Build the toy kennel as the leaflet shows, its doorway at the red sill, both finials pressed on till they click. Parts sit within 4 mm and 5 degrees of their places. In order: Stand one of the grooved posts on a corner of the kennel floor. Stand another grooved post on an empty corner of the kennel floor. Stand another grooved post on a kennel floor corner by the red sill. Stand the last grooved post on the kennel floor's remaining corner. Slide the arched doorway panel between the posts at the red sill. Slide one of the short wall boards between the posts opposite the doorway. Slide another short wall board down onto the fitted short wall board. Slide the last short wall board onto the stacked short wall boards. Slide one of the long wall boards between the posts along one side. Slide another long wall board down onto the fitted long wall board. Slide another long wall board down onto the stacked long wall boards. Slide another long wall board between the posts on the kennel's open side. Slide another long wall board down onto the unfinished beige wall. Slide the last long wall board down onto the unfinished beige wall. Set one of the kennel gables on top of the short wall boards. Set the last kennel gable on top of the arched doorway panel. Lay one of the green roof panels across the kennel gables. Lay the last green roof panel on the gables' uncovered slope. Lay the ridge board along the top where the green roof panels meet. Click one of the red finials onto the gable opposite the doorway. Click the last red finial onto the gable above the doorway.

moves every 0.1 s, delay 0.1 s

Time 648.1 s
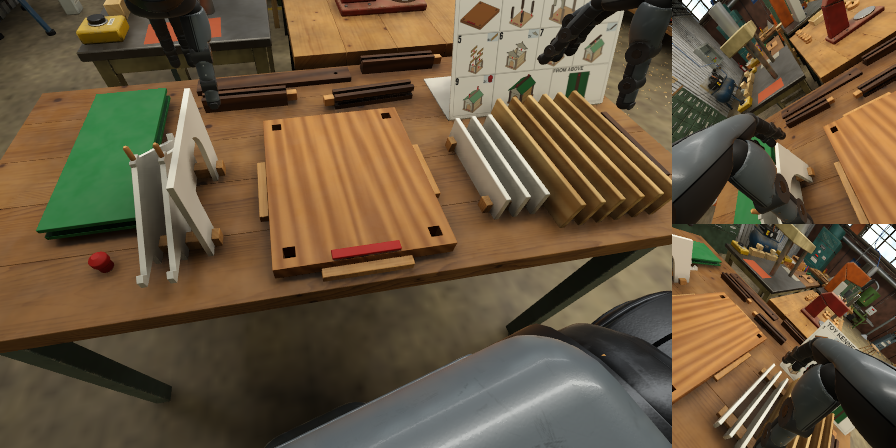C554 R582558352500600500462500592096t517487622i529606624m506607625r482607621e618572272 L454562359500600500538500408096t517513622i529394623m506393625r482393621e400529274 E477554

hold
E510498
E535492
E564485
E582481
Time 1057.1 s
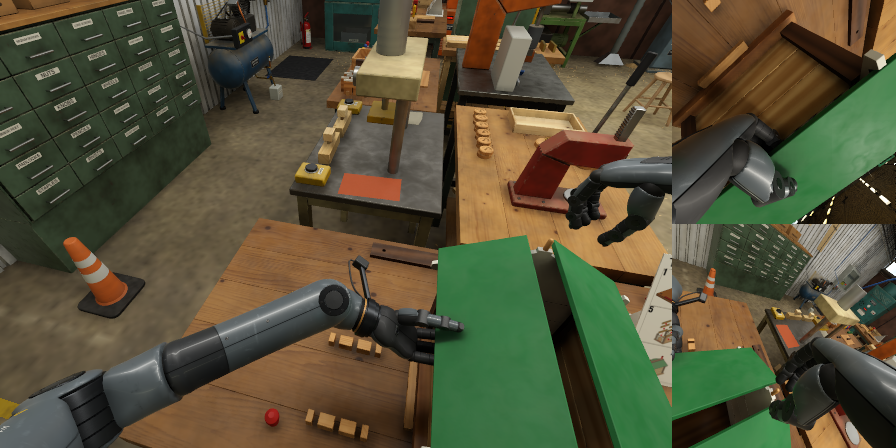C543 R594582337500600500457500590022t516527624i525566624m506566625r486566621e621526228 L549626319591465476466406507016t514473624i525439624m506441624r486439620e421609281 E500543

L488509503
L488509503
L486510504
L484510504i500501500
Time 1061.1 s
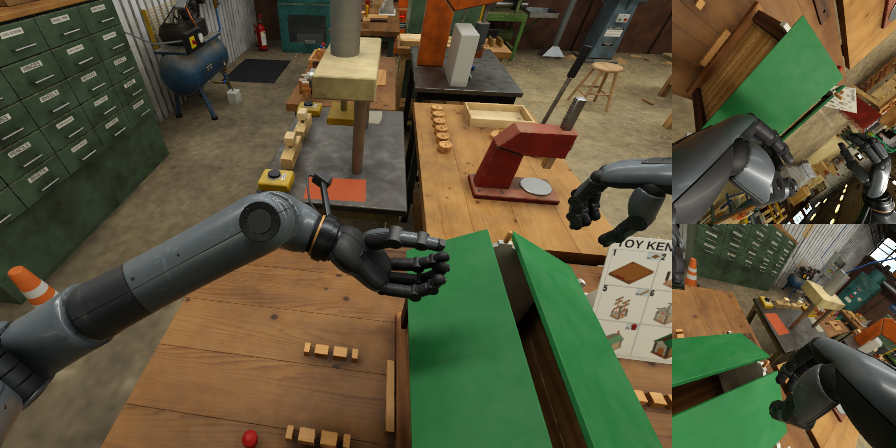C543 R595582337500600500457500590022t516527624i525566624m506566625r486566621e622526226 L533582323591465476466406507018t514474624i525440624m506439625r486439620e407591291 E500543

B523498425
B523498427
R501500499 B521498434
B519499442
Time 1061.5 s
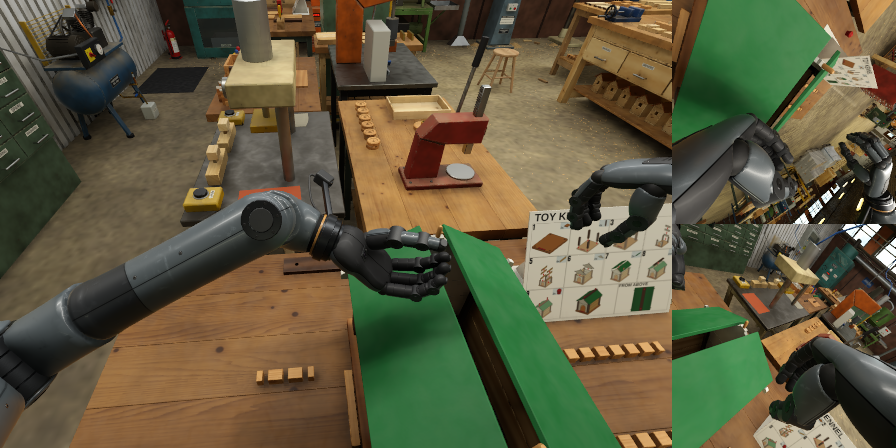C543 R595583337500600500457500590022t516527624i525566624m506566625r486566621e621526226 L534582322590465475466406507018t514474624i525440624m506439625r486439620e407591291 E500543

B515499453
R498499499 B512499465
L498499499 B507499479
R498499499
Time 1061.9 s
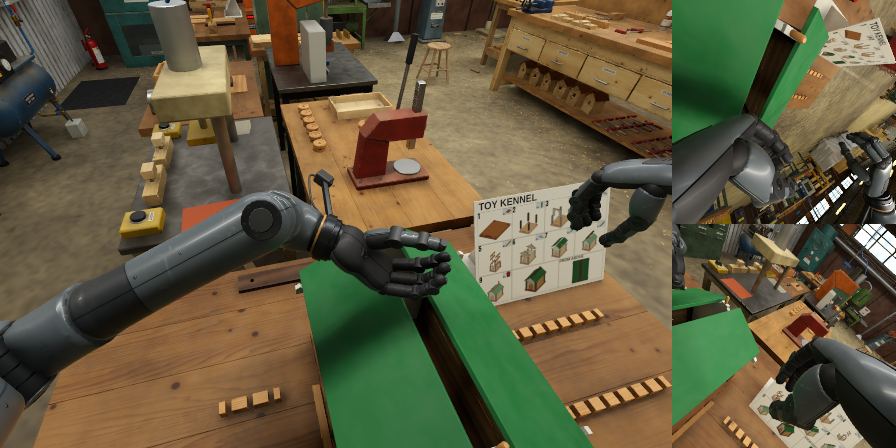C543 R594583337500600500457500590022t516527624i525566624m506566625r486566621e621526227 L533582322590465475466406507018t514474624i525440624m506439625r486439620e406591288 E500543

R498499500 L497499499500499500500
R498499499
hold
hold
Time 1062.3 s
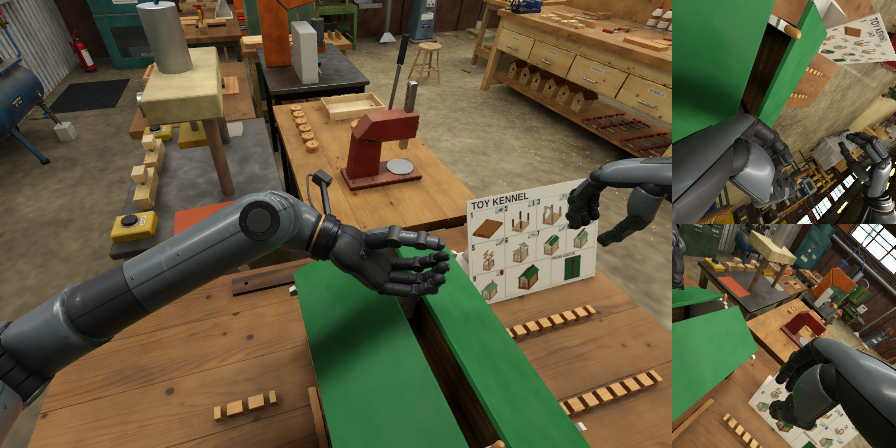C543 R594582337500600500457500590022t516527624i525566624m506566625r486566621e622526228 L533581323591465476466406507018t514474624i525440624m506439625r486439620e405591287 E500543

hold
L490500508503501503500t503500500i501493500m500494500r499494501 B500500500
L477499516506503506500t503505500i501488500m500488500r499488501
L465498523508504508500t502511500i502483500m500484500r499488500
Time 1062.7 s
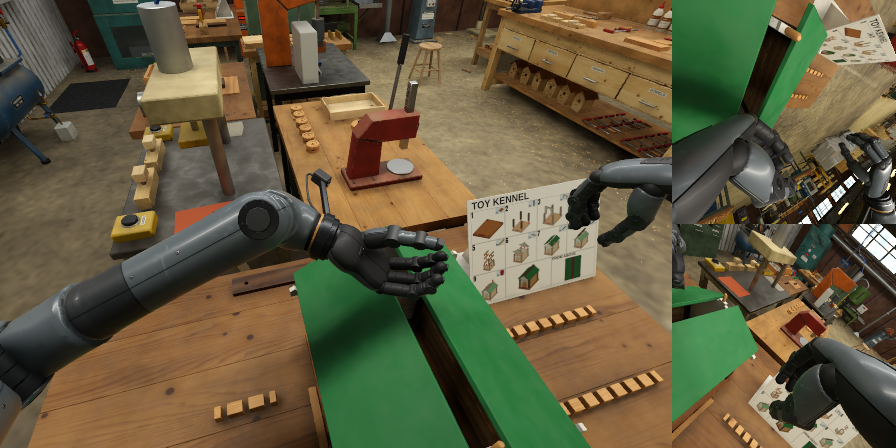C543 R594583337500600500457500590022t516527624i525566624m506566625r486566621e621526228 L530582325591469474469405504021t516474624i525436624m506436625r486435621e403589287 E500543

L459497528510504510500t500516500i502483501m500483500r499487500
L456497531511505511500t500518500i502483500m500482500r499485500
L456497532512506511500t500514500i501487500m500486500r499484500
L456497532512506511500m500492500
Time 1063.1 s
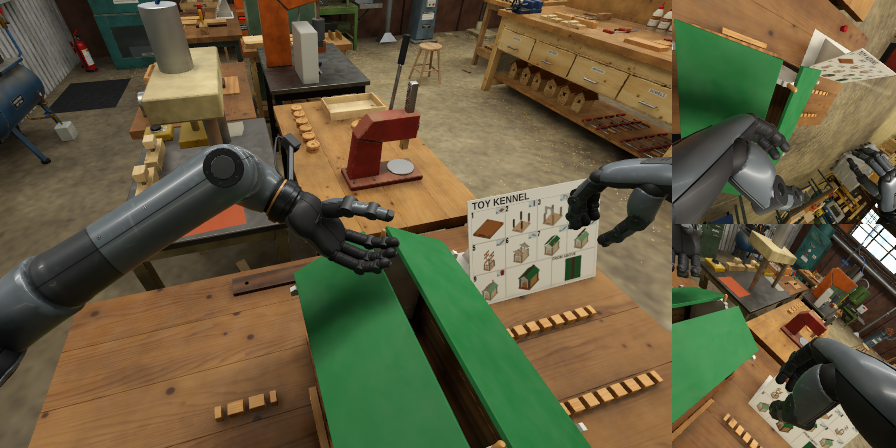C543 R594583337500600500457500590022t516527624i525566624m506566625r486566621e622526228 L513582337593487465483402492061t517492624i527414625m506414625r484417621e399581289 E500543

L456497531512505512500
L456497531511505512500
L455497531511505511500
L456498531512505511500
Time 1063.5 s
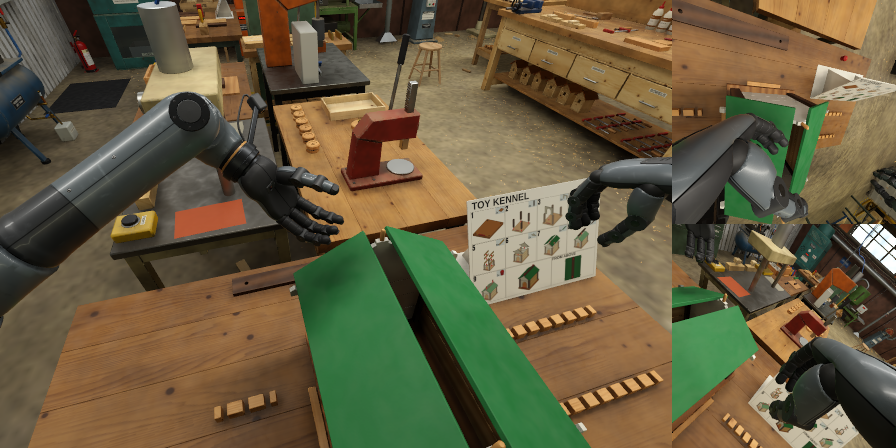C543 R594583337500600500457500590022t516527624i525566624m506566625r486566621e621526228 L493581350590510457499403476072t517498624i528409625m506409625r483409621e398572291 E500543

L456498531512505512500
L456497531512505512500
L457498530512505512500
L458502529512505512500
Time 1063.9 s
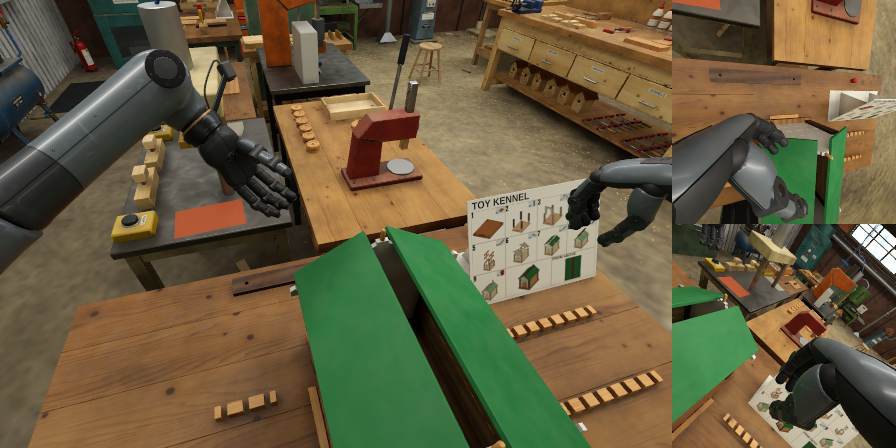C543 R594583337500600500457500590022t516527624i525566624m506566625r486566621e621526228 L474581364583533454512410458072t517498624i528409625m506409625r483409621e399565294 E500543

L460507528512505512500
L464516525512505513500
L470525522513505513500
L478536517513505512500e497504497
